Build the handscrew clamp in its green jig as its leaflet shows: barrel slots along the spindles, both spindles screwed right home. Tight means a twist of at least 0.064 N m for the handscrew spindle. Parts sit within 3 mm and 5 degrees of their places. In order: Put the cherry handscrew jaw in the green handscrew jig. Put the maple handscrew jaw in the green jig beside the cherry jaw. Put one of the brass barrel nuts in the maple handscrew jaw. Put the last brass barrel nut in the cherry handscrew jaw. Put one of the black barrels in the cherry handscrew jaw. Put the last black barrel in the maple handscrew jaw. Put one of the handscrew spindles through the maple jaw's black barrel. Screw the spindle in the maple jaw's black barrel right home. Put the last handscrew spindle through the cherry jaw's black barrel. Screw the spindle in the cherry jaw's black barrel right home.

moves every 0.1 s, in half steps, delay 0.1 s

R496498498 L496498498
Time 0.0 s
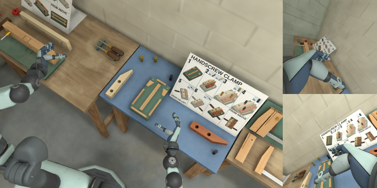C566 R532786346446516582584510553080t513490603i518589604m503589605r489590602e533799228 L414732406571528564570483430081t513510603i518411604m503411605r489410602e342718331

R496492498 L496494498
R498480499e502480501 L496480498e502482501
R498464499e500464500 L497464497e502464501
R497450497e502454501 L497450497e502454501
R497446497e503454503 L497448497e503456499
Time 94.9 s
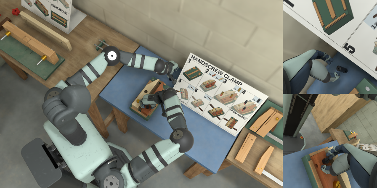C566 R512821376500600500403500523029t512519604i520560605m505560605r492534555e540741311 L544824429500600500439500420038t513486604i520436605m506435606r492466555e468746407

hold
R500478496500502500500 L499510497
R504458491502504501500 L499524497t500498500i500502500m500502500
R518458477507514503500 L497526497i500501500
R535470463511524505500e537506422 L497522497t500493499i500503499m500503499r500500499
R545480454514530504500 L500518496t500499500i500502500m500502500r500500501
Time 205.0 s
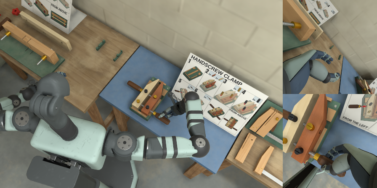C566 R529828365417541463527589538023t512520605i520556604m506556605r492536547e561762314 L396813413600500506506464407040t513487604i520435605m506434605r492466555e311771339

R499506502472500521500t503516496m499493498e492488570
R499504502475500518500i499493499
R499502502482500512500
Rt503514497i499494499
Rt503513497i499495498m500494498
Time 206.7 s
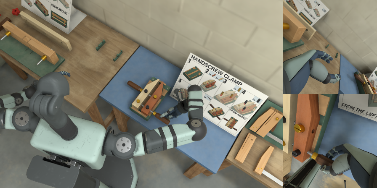C566 R532829363409519463514598517027t512518605i520558605m505558606r492536547e560759325 L404813412599509494496478402047t513491604i520431605m506430605r492466555e312770348

R522500474492524508500t500495500i500505500m500505500e505496474 L554490486527522514500
R511500483492528508500t500494500i500507500m500509500r500499504e502500468 L553492488529522514500
R504500491492532509500t501496500e505502463 L550492489529522514500
R501502492490532509500m500504500r500499504e505504463 L550492489527522514500
R502500490492534509500i500502500r500499504e502508455 L551492487527522514500
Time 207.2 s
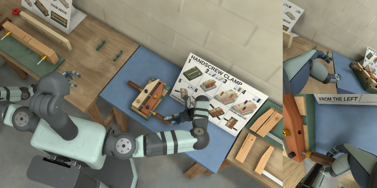C566 R535829360401510487509599506040t512513605i520565605m505567605r492535551e561759316 L418811408594525478477501403048t513491604i520431605m506430605r492466555e317763367

R502498490491534511500m500499500r500499504e502510453 L553490488527522514500e536472569
R502500490492534509500 L553490488527522514500e536478563
R499500493492534509500 L552492485527522514500
R499498493491534507500r500500501 L552490485528522512500
R499500491490534504500 L551492487528522512500
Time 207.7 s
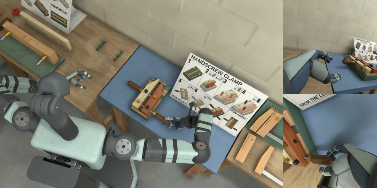C566 R535829359402502518501600496040t513513605i520566605m505566606r492534555e561762301 L433810405584544468456520413048t513491604i520431605m506430605r492466555e327757384

R499500493488534503500 L550494489528522512500
R499498493488534503500 L551494487528522512500
R499498493489534506500 L552496485528522512500
R497498492489532506500 L552496485528522512500
R496498494491526505500 L551496487528522512500
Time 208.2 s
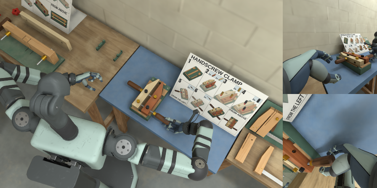C566 R536829358412502548494599485040t513513605i520566605m505566606r492534555e557766286 L447809402571561465436535431048t513491604i520431605m506430605r492466555e340750396

R497498497494520504500 L551496487528522512500
R497498497495514502500 L552498485528522510500
R499498497 L552500485528522510500
L551500487528522512500
L552500485528524512500
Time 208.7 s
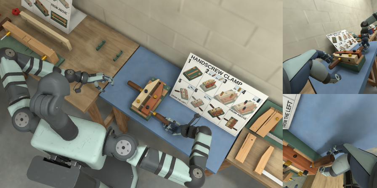C566 R536829358418502557490598483040t513513605i520566605m505566606r492534555e555768281 L461810399556577470420542457048t513491604i520431605m506430605r492466555e358743404

L550502484528524510500
L550502484528522510500
L550502484528522510500
L550504484528524510500
L550506484527524509500e569484501
